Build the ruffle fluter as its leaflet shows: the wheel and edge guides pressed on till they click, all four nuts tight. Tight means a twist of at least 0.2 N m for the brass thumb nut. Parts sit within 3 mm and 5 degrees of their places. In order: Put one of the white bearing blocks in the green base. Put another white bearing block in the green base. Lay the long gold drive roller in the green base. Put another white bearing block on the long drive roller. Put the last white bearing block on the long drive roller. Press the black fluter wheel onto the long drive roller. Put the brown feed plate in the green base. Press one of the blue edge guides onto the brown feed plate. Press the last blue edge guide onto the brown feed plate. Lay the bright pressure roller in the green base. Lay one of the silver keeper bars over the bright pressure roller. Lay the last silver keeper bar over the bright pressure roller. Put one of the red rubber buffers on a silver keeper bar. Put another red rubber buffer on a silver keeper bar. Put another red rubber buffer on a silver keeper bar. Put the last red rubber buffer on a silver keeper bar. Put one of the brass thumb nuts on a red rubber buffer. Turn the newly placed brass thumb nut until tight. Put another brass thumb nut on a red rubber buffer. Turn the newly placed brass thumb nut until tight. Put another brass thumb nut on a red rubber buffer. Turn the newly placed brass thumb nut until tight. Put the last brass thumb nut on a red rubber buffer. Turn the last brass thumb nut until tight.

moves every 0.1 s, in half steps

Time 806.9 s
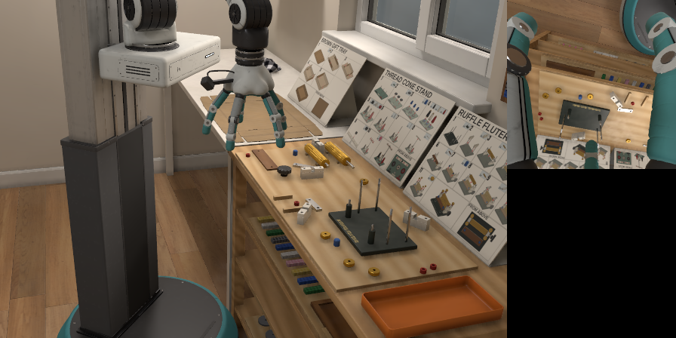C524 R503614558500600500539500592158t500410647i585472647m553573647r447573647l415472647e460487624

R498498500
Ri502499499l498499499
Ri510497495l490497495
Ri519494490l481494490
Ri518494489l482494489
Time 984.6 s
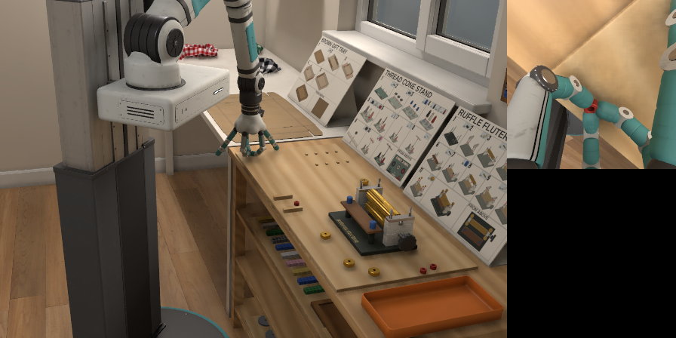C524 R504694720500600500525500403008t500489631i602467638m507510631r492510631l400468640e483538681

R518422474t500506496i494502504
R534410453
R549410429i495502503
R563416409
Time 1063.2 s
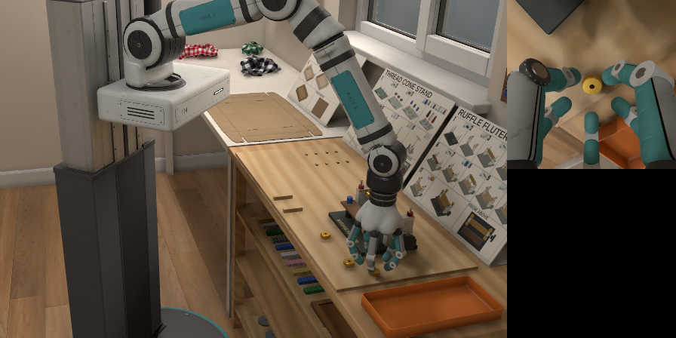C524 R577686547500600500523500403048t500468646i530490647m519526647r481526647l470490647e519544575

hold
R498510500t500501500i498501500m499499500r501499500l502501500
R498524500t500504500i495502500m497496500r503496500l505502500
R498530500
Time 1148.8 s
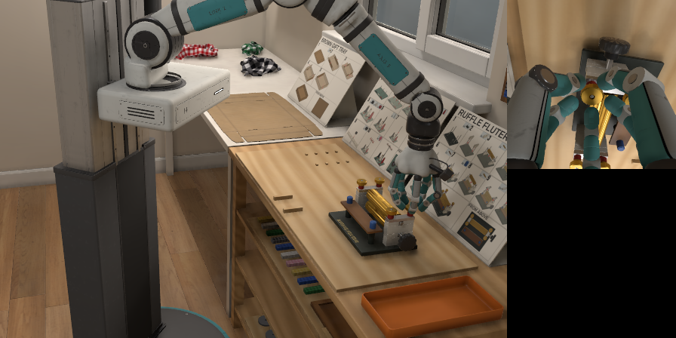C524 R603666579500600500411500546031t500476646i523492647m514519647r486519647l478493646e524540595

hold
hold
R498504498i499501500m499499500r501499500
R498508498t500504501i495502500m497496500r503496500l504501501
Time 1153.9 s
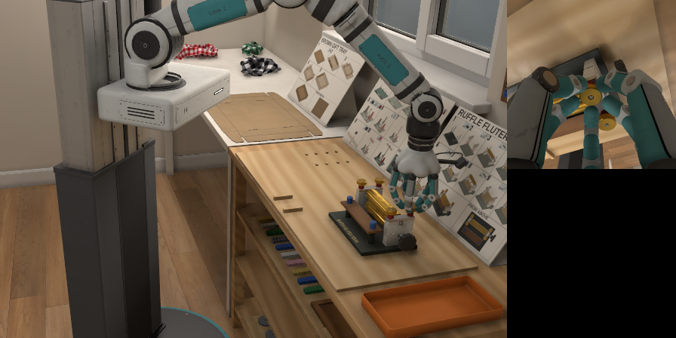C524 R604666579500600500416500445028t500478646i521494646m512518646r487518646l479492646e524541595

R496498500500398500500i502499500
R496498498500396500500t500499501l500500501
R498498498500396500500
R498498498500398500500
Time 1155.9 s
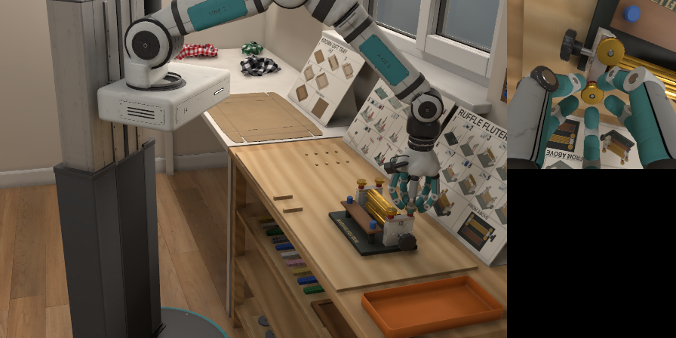C524 R604667579500600500524500597031t500477647i523493646m514519646r486519647l478493647e524541595

R496496498500398500500
R498496498500398500500
R498498498500398500500
R498498500500396500500
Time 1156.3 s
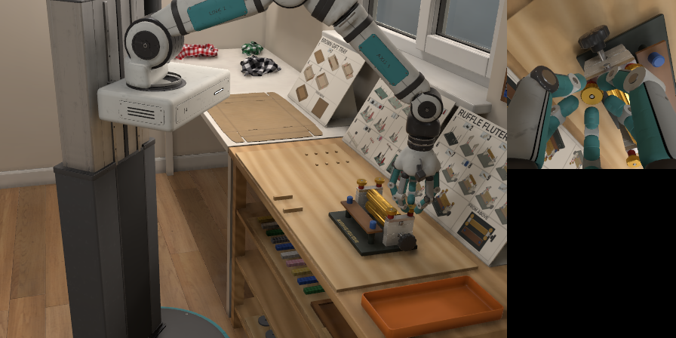C524 R603666579500600500449500586031t500477647i523493646m514519646r486519647l478493647e524541595

R498498500500396500500
R498498498500416500500
R496498498500458498500
hold
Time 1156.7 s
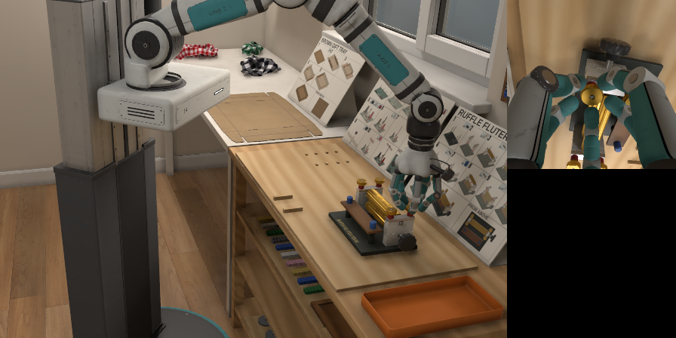C524 R603667579500600500410500544031t500477647i523493646m514519646r486519647l478493647e524540595

R498498498500500500500
hold
R498498500
hold
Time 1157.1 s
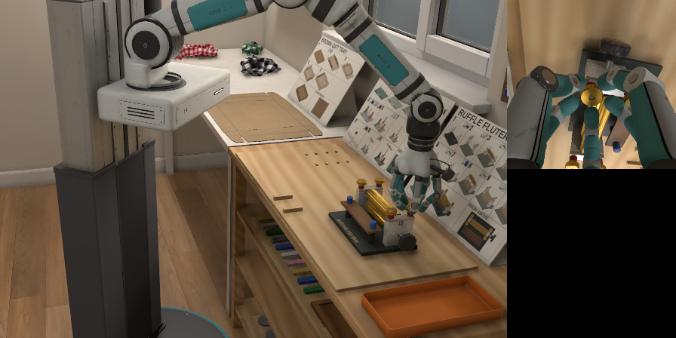C524 R603667579500600500410500544031t500477647i523493646m514519646r486519647l478493647e524541595

hold
R498496500
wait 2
R496498500
hold
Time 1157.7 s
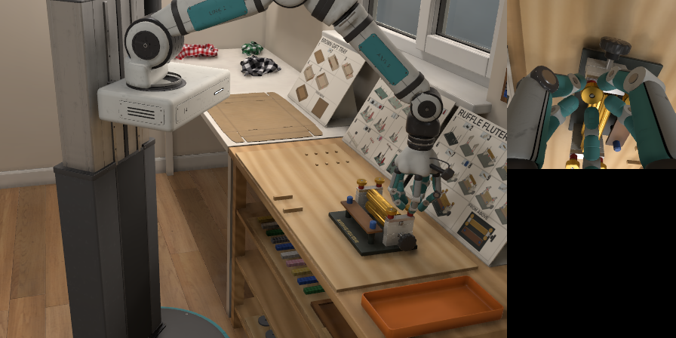C524 R603666580500600500410500544031t500477647i523493646m514519646r486519647l478493647e524540595

Rt500501500m499500500r501499500l501500500
R498502498t500505500i496501500m497497500r503496500l505501500
R498508498
R498508498t500505500m497496500r503496500l505502500
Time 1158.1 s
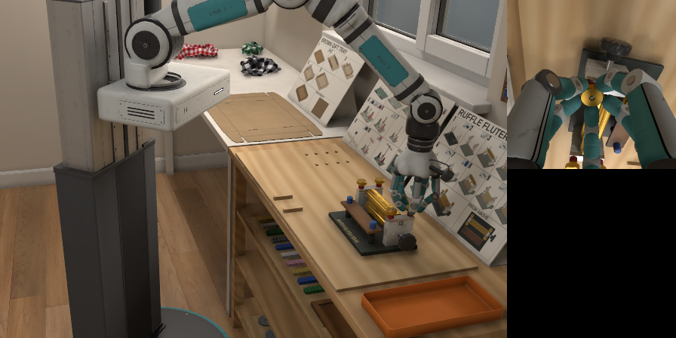C524 R603668580500600500410500544024t500481647i520494646m512517646r489516647l481494647e525541595

Rt500500499i496501500m497496500r503496500l505502500
Rt500502499i498501499m499498499r502497499l503501499
R496500498500506500500t500507496i491503495m495492494r505492494l509503494
R498500498500542500500t500512494i485505491m491487491r509487490l516505490
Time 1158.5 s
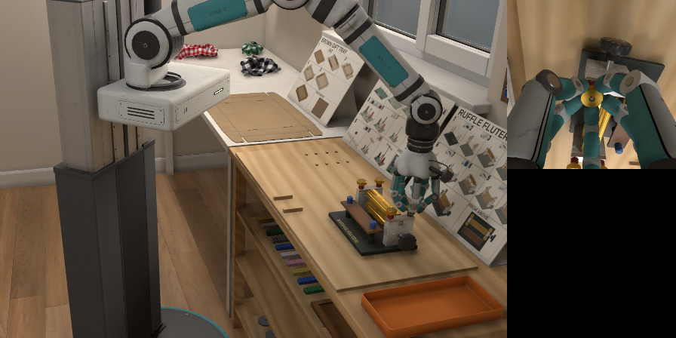C524 R603668580500600500413500549021t500481646i518494646m511515646r490515646l483494646e525541595

R498498498502582500500t500513493i483506490m490486490r510485489l518506489
R498498498502600500500i484506491
R496498498500604500500l516505490
R496496500500604500500i485506491
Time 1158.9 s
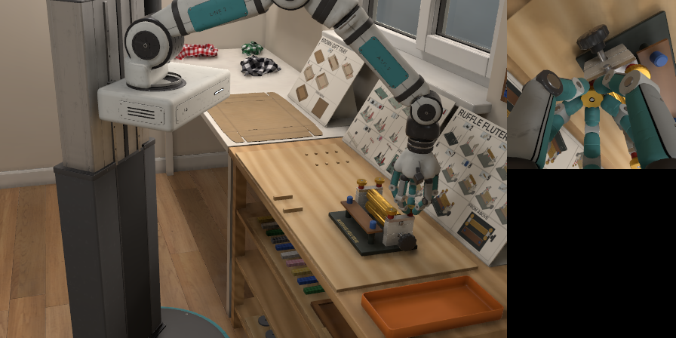C524 R603668580500600500470500595020t500482646i518494645m511515646r490515646l484494646e525541595

R496498500500602500500
R496498500500602500500
R496496500500602500500
R498496500500604500500
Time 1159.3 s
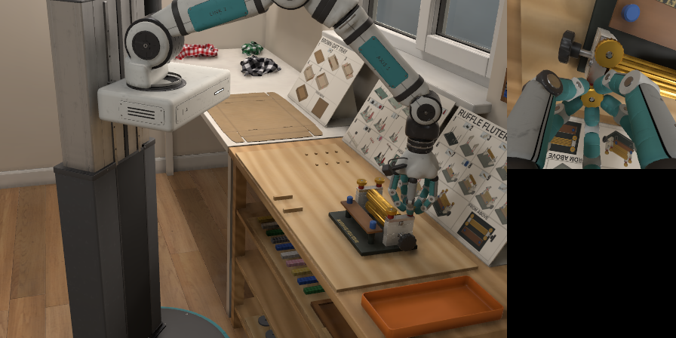C524 R603668579500600500545500589020t500482646i518494645m510515645r490515646l484494646e525541595

R498498500502604500500
R498498500502602500500
R498496500500602500500
R498496500500604500500
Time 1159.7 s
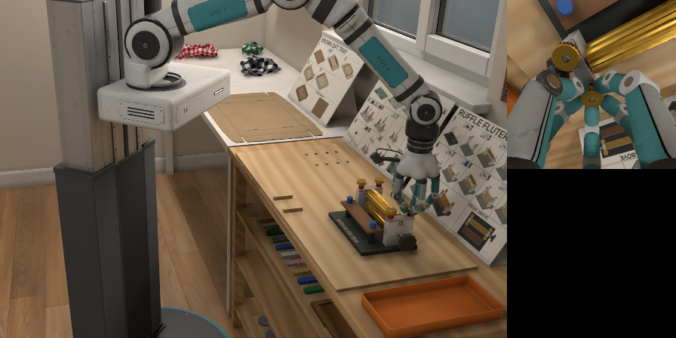C524 R603668579500600500595500532020t500482646i518494645m510515645r490515646l484494646e525541595

R498498500502604500500
R498498500502602500500
R498496500500602500500
R498498500500604500500i486507491r509485490l516506490
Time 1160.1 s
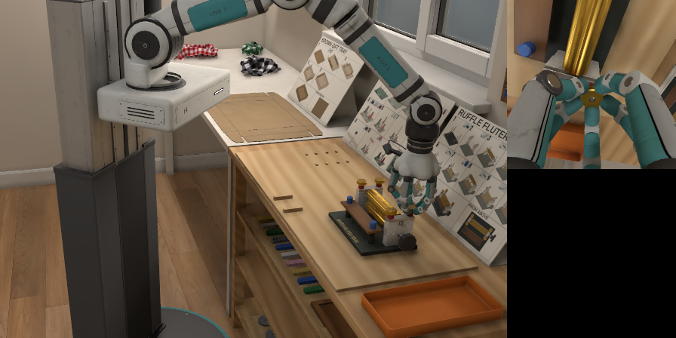C524 R603668579500600500590500456020t500482646i518494645m510515645r490515646l484494646e525541595

R498498500500604500500
R498496500502604500500
R498498500502602500500
R498498500500602500500
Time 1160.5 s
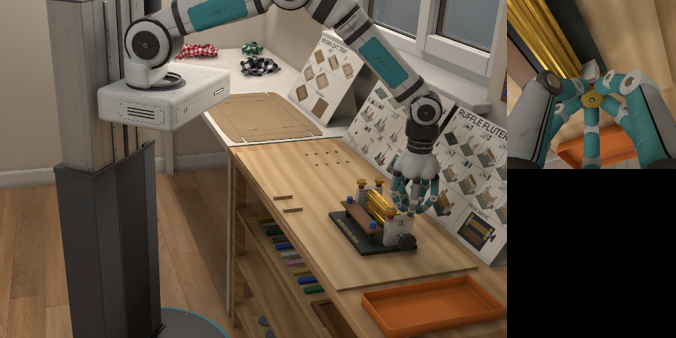C524 R603668579500600501533501406020t500482646i518494645m510515645r490515646l483494646e525542595

R498496500500604500500
R498498500500604500500
R498498500500602500500
R498496500500602500500
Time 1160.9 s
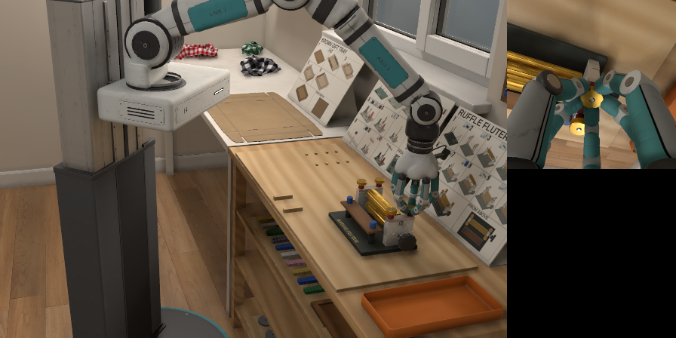C524 R603668580500600500458500409020t500483646i518494645m510515645r490515646l484494646e525542595

R498498498500604500500
R498498498500604500500
R498498498500602498500
R498498498500602500500
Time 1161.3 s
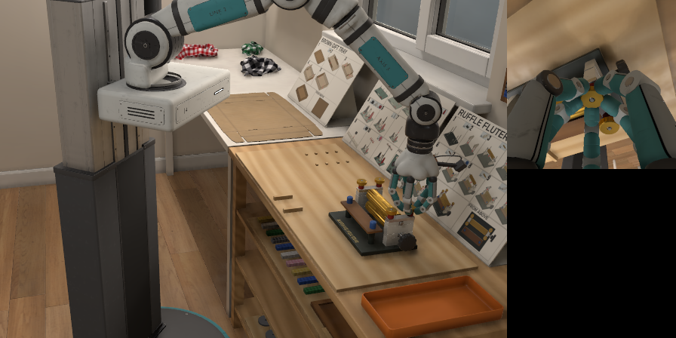C524 R603668580500600500406500465020t500482646i518494645m510515645r490515646l484494646e525541595

R498498498500594500500
R498498498500556500500
R498496500500518500500
hold
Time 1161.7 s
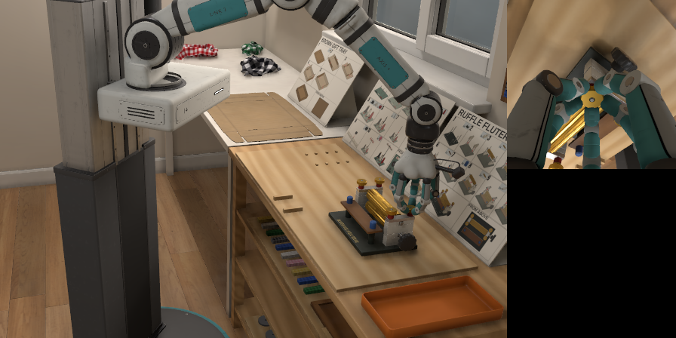C524 R603668580500600500400500500020t500482646i518494645m510515645r490515646l484494646e525542595

hold
Rt500508496i490504494m494490494r506489493l512505493
Rt500502499i497501499m498497499r502497499l503502499
Rt500499500i501500500m500501500r500501500l499500500
R498496498500492500500
R498492498500456500500m500500499r500500499l500500499
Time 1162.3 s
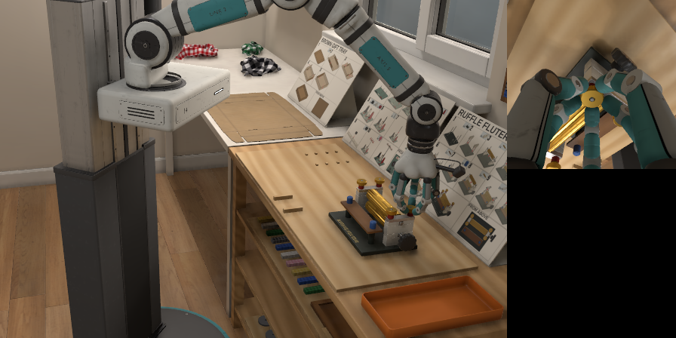C524 R603668580500600500400500493024t500481646i520494646m511517646r489516647l482494647e525542595

R498488498500418498500t500499499i500500499m501500499r500500499l500500499
R496490498500400498500t500497500i503499500m502501500r498502500l498499500
R496494498500396500500t500497500m502501500r499502500l497499500
R498498498500394500500i502499500m501501500r498502500l497499500
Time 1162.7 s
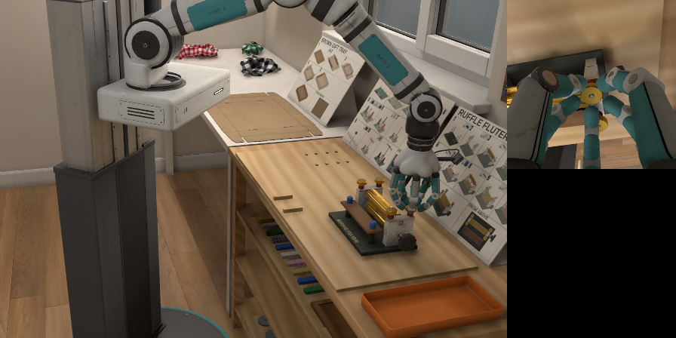C524 R603667579500600500432500427028t500478646i522493645m513518646r487518646l480493646e524540595

R498498500500394500500t500498500i501499500m501501500l497499500
R498498500500394500500i500500501
R498498500500394500500i501500501r499501500
R498498498500396500500t500499501m501501501
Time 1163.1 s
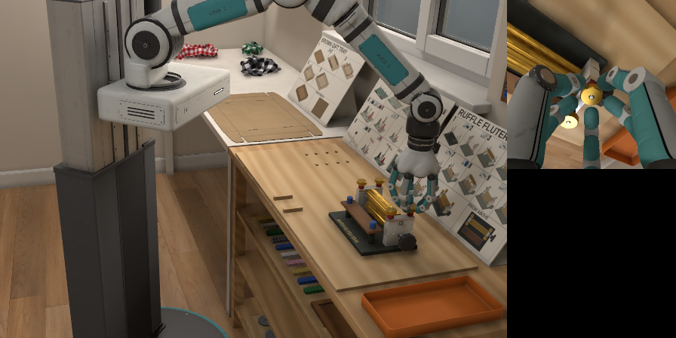C524 R603667580500600500505500400031t500476646i523493646m513519646r486519646l477492646e525541595

R498498498500396500500
R496498498500394500500
R496498498500394500500
R498498500502396500500
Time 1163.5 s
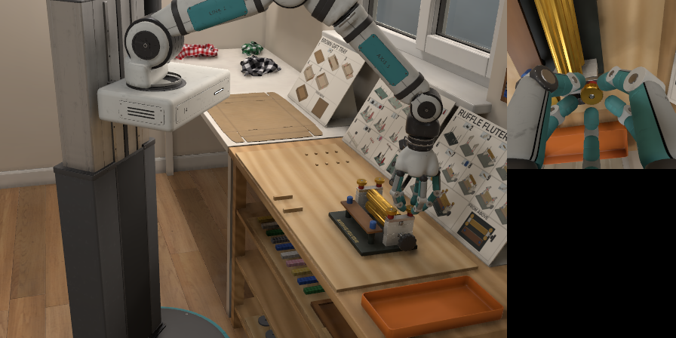C524 R603667580500600500575500434032t500476647i523493646m514520647r486519646l477492646e524541595

R498498500502396500500
R498498498500394498500
R498496498500394498500
R498496498500396500500
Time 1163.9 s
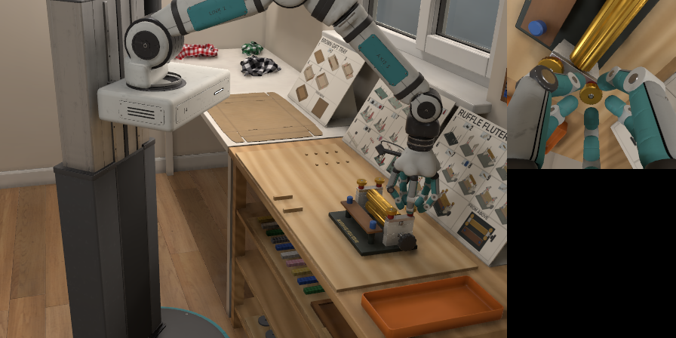C524 R603667580500600501600500507032t500476647i523493646m514520647r486519646l477492646e524540595

R498498498500396500500
R498500500500394500500
R496498500500394498500
R496498500500396498500
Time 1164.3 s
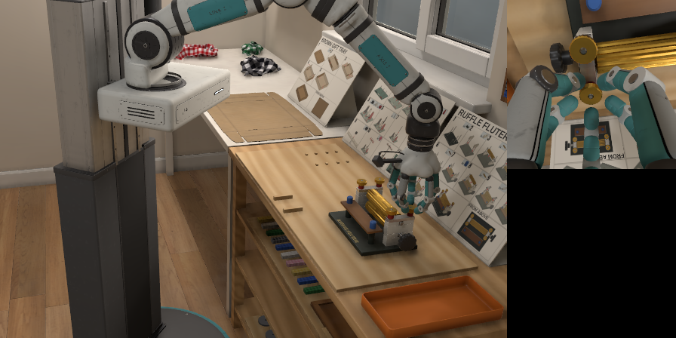C524 R603667580500600501565499576032t500476647i523493646m514520647r486519646l477492646e524541595

R498496498500402500500
R498498498500438500500
hold
hold
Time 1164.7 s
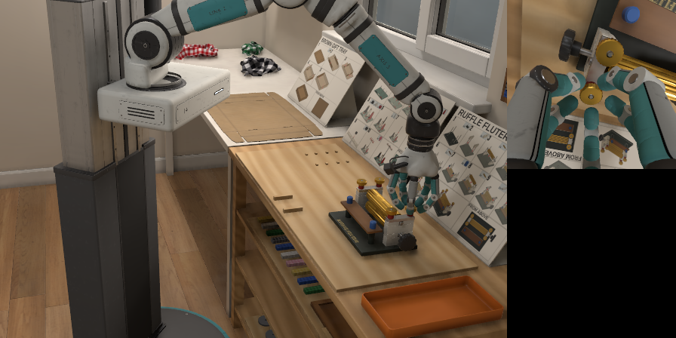C524 R603667580500600501532499595032t500476647i523493646m514520647r486519646l477492646e524541595

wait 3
R498498498
hold
R498498498
hold
hold
R498502500t500504500i497501501m498497500r501498501l502501501
R500506500t500506500i496501501m497496500r502497501l504502501
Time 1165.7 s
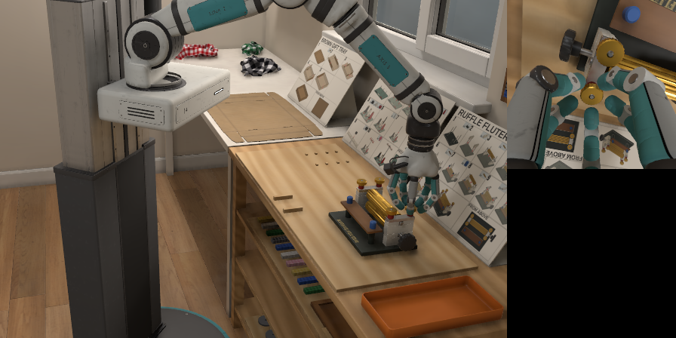C524 R603667579500600501533499594031t500476647i522493647m514519647r486519646l477492646e525541595

Rt500506500i495501500m497496500r503496500l504502500
R498500498t500506500i494502500m497495500r504495500l506502500
Rt500500499i498500499m499499499r504495499l506502499
R498500500500508500500i499500499m500499499r503495500l506502500
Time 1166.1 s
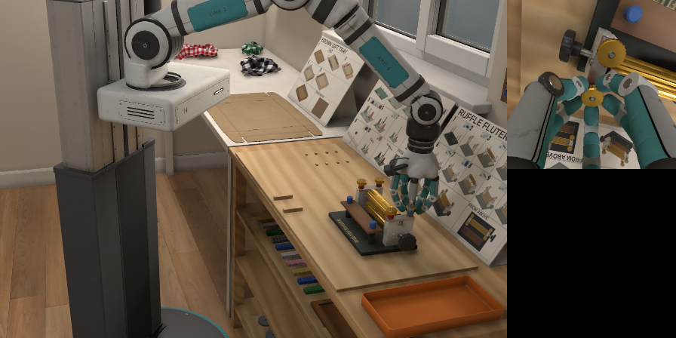C524 R604668579500600501533499594023t500481648i519494648m512517648r489515647l482494647e525542595

R498500500500544500500t500506497i493502496m496494496r503496497l505501497
R496500500500582500500t500512496i486505493m492489494r506492494l510503494
R496500498500600500500t500516493i480508489m489485491r509487490l516505490
R498498500500602500500t500516492i479508488m489484490r510485489l518505489
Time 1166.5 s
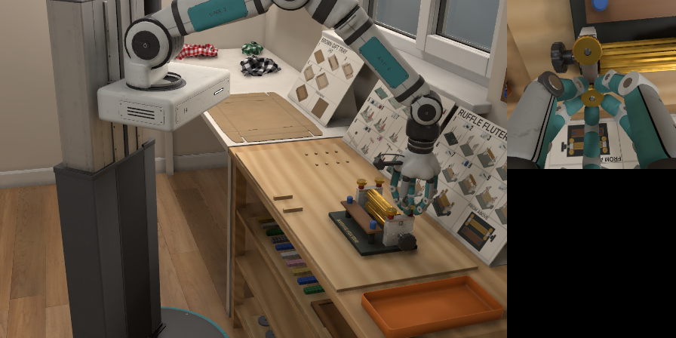C524 R604668579500600500575500566020t500482647i518494647m510515647r490514647l483496647e525542595

R498498500500604500500i480508489l519503489
R498498500500604500500i481508489
R498498500500604498500
R498498500500604498500
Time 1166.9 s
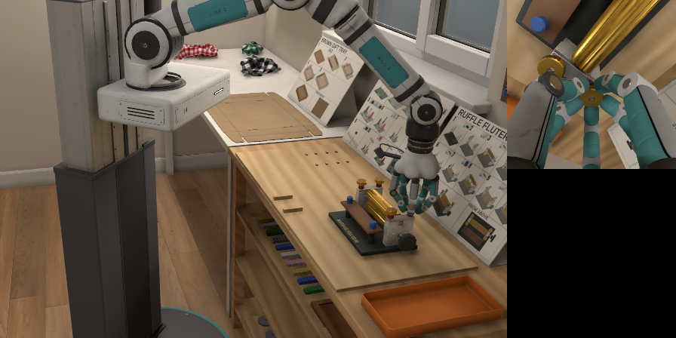C524 R603668579500600500600500494019t500482647i517494647m510515646r490514646l483495647e525541595

R500498500500604500500
R500498500500604500500
R500498500500604498500
R500498500500604498500m492484490
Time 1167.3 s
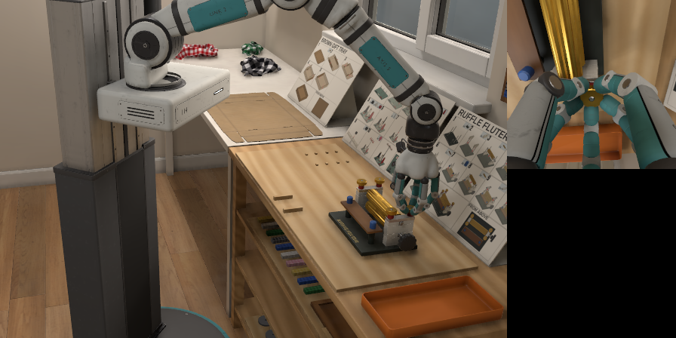C524 R603668579500600499566500425019t500482647i517494647m510515646r490514646l483495647e525542595

R500498500500604498500
R500498500500604498500m492483490l520502488
R500498500500604498500
R500498500500604498500
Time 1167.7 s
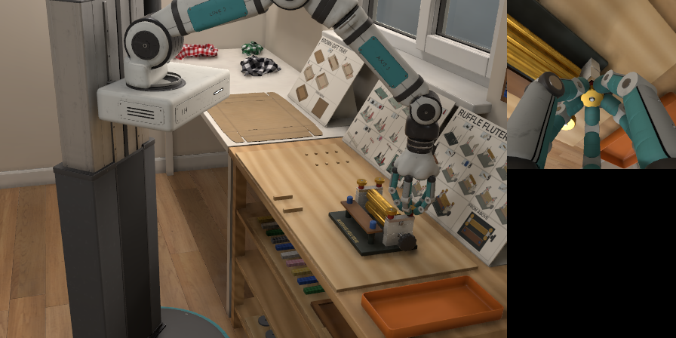C524 R603668579500600499494499400019t500482647i517493647m511514647r491515646l483496647e525542595

R502496498500594498500i482510489m490484490r509484490l520501489
R502496498500584498500i483512489m488485490r507482489l520500489
R502498498500582498500
R502496498500582498500i483514489m486487490r505480489l520499489
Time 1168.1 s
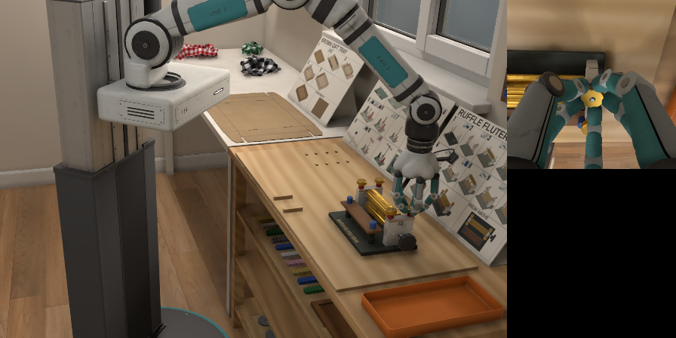C524 R603668580500600499434499425020t500483647i516491647m513513647r493517646l484496646e525542595

R500496498502580500500
R500498498502580500500i484515489m485487490r503478489
R500498498500580498500i484515489m483489490r502477489l520498489
R498496498500576498500i485516489m480492490l522494488
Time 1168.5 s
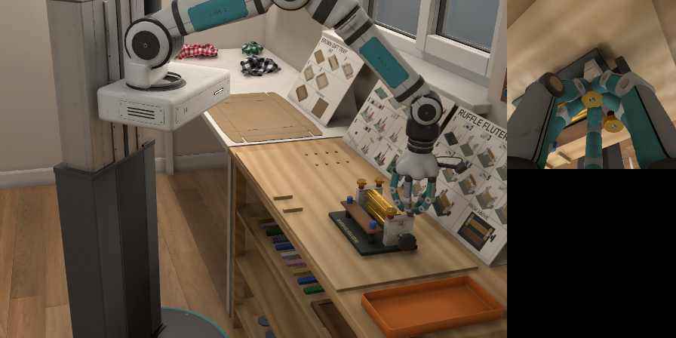C524 R604668580500600500403500475020t500483647i516492647m516510646r493517647l483498646e525542595

R498496498500548500500
R498498498500518500500i486518489m478494490r502476488
Ri487518490m477494490l519501489
hold
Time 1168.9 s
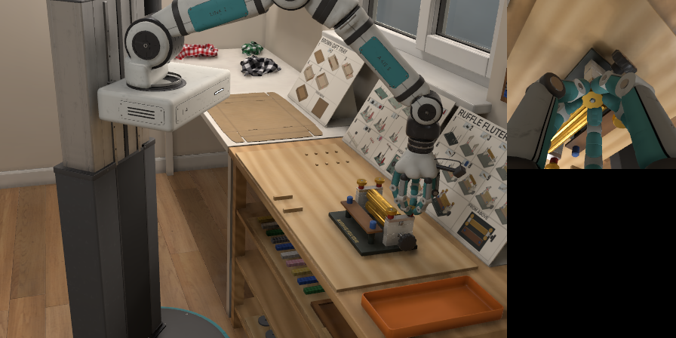C524 R604668579500600500400500495020t500484647i515493647m515511646r492518647l485492646e525542595

Rt501510495i488509493m484492492r505482491l515502492
R496498498500504500500t500503499i496504498m494498498r501493498l505500498
Rt500499500i500499500m501500500r499500500l500499500
Ri501500500m500501500r499500500l500499500
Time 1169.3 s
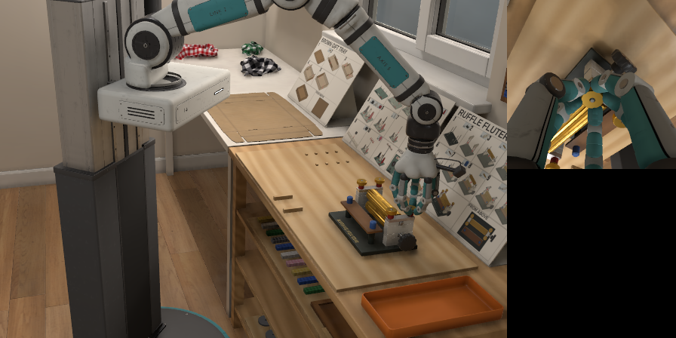C524 R604668579500600500400500496022t500483647i516491647m517511647r492519648l483493647e525542595

R496496498t500500499r499500499l500499499
R496486498t500500499i501501499m500502499r499500499l500499499
R498472500t500498499i503501499m501503499r498502499l498499499
R498448500t500495499i506501499m501506500r496503500l495499499
